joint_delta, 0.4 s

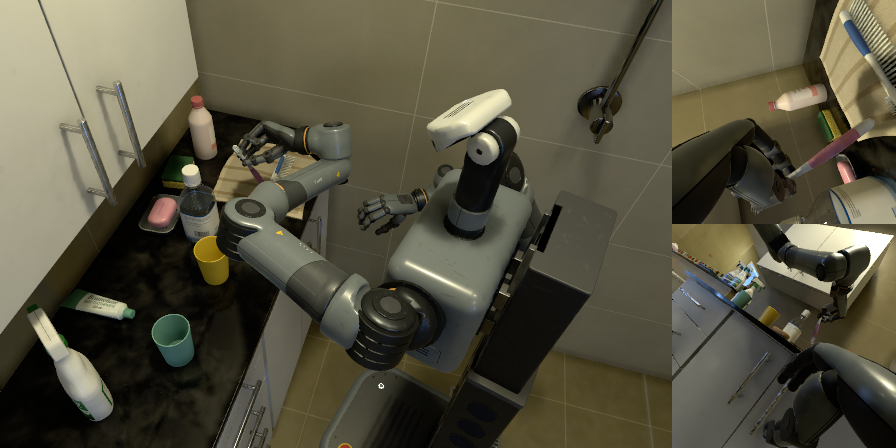R joints -41 13 24 123 107 -70 -86, 322 -285 761, 47 48 -74, 52 53 67, 49, tips 17 14 123, 26 79 125, 6 80 125, -16 80 121. L joints 94 14 -91 93 25 -104 44, 585 -97 1033, 53 74 -41, -83 54 -10, 1, tips 16 -36 124, 24 -54 125, 6 -54 124, -13 -42 56. Torso joints 602. Base. Camera -31 628 1893, 30 -58 -76, -86 -50 5

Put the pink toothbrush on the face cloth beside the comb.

R501500499498500499498501t500500500i500500500r500500500 L468394547357525507605499t503488496i499508497m500505498r500499500 T501 B500500500
